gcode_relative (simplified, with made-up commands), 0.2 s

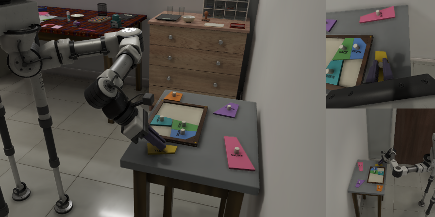R 769 -97 784, 65 27 -71, 38 -92 0, 12. Base. Camera 987 -734 1262, -28 83 -48, 94 34 3

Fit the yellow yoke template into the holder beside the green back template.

G91 G1 X0.0 Y0.0 Z8.0 A0.0 B0.0 C0.0 S0.0
